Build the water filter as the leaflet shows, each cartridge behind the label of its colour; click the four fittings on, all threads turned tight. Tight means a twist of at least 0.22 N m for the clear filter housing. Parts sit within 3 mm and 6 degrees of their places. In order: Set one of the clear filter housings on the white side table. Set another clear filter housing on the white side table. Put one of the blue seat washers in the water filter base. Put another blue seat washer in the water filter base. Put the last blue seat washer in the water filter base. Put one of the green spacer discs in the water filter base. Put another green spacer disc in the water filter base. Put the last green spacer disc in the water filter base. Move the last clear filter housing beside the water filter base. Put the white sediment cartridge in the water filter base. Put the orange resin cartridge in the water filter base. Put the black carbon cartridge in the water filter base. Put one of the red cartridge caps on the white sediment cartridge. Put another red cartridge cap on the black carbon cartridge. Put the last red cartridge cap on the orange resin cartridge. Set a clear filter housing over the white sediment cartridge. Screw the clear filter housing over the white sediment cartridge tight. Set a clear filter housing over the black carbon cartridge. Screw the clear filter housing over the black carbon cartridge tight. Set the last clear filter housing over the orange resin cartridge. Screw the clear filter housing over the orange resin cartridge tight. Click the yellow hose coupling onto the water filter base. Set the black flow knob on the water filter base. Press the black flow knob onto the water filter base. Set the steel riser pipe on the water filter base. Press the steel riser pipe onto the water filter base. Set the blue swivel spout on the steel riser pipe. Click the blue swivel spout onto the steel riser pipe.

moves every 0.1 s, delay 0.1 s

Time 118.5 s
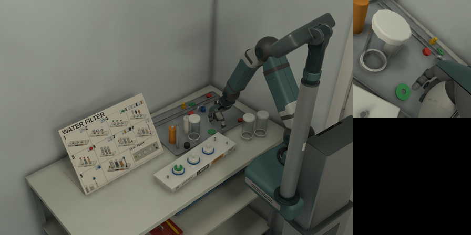C537 R545826658511598483447521582046t515505622i515588623m506543574e584695605

R500519500
R500517500
R500516500500500500500
R500515501
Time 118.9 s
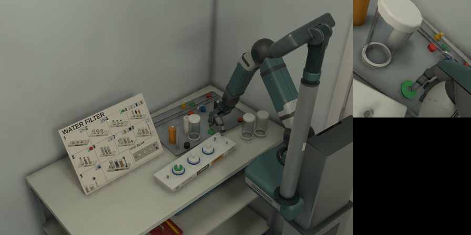C537 R545834658511598483447521582046t515505622i515588623m506543574e581699609

R497510504
R495507507t497502500
R492507510t496504500
R491506511t496507500
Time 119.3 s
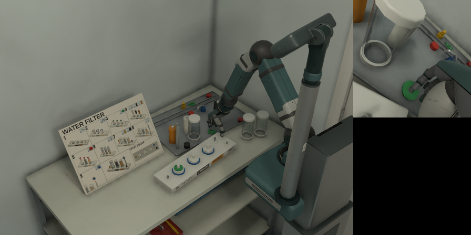C537 R544836660512597481447523582051t514499622i515588623m506543574e579702612

R491504509t497509500
R492501508t499510500
R495495504t500510499
R498489501t500509499
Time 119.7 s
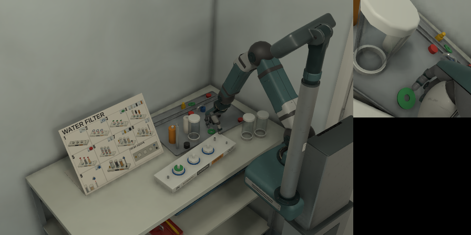C537 R541835664512597481447523582046t511505623i515588623m506543574e578703613

R500489499t500502499
Rt501497500
Rt501495501
Rt502496501
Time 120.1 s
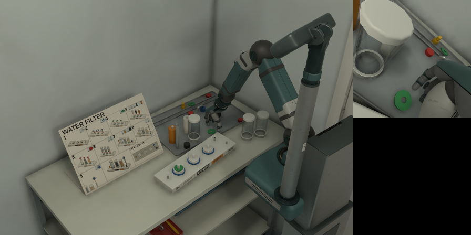C537 R541832664511598482447521582042t512508622i515588623m506543574e580701611

R500498500t502498500
R501491500
R502483498
R506478492t501500500
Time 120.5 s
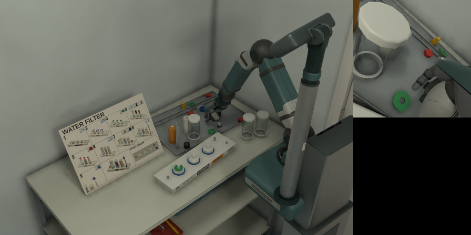C537 R541830664511598482447521582045t514505622i515588623m506543574e580700610

R510478487
R510492488
R506506492
R503509497
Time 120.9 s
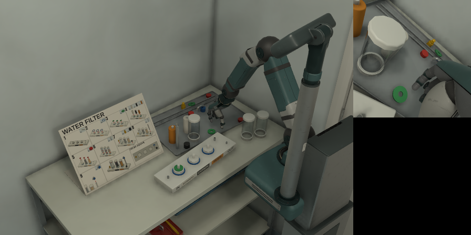C537 R545824659511598483447520582045t515505622i515588623m506543574e584694605

hold
hold
hold
R499509500
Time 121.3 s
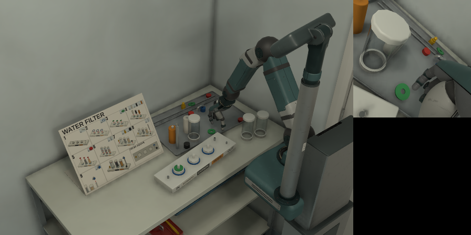C537 R545826659511598483447521582045t515505622i515588623m506543574e584695605

R499518499
R500520499
R500518500
R500516500
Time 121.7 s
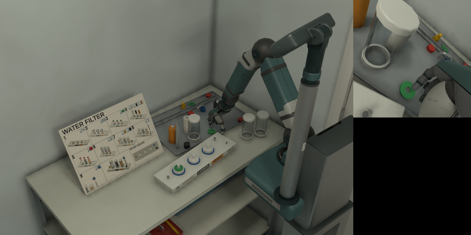C537 R545832659511598482447521582045t515505622i515588623m506543574e581698609

R500515501
R498510505
R497508508t498502500
R495507511501501501500
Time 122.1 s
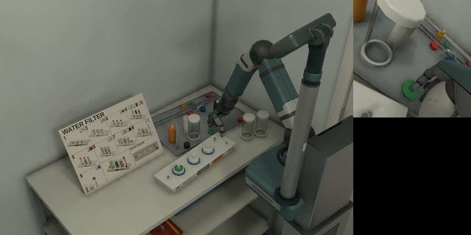C537 R544836660512597481447522582049t516501622i515588623m506543574e580701612

R494506512t497506500
R494505511t497508499
R495502510t498509499
R497495505t499510499
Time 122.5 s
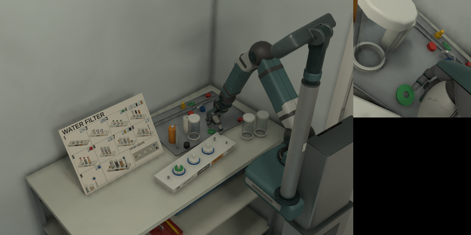C537 R543836664512597480448523583050t514500622i515588623m506543574e579703613

R498489501t500509499
R499489499t500502500
Rt500497500
Rt500496501
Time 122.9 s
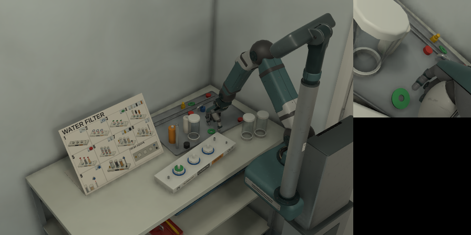C537 R542832665511598482448521583041t513509622i515588623m506543574e580701612

Rt501497500
R500498500
R501491499t501499500
R502483498t501499500
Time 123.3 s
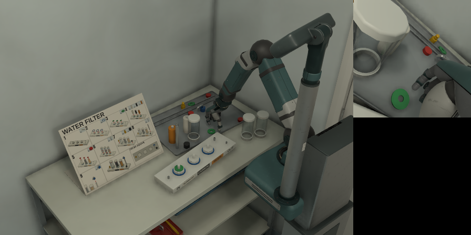C537 R542832665511598482448521583045t514505622i515588623m506543574e580701612

R505478491
R507478484t501500500
R506491485
R504506490
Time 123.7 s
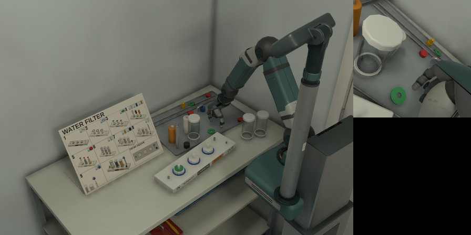C537 R544823661511598483448520583046t515505622i515588623m506543574e584695606

R502509496
hold
R500500500
hold
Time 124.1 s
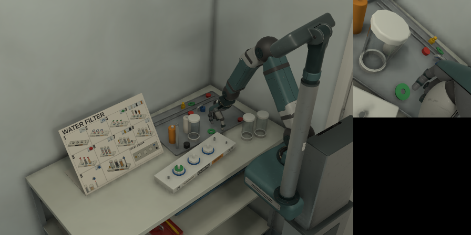C537 R545826659511598482448521583046t515505622i515588623m506543574e584695605

hold
hold
R500509500500499500500
R500518500
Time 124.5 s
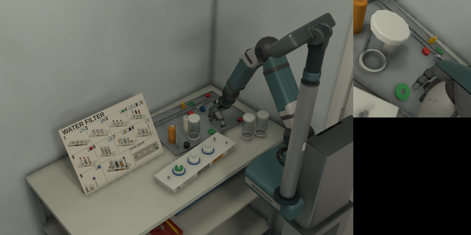C537 R545826659511598482448521583046t515505622i515588623m506543574e584695606

R500520500
R500517500
R500516499
R499515500
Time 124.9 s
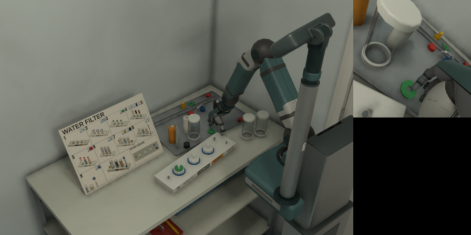C537 R545834659511598482447521582046t515505622i515588623m506543574e581699610

R497510504
R495508507t498502500
R492507510t498504500
R491506511t497507500
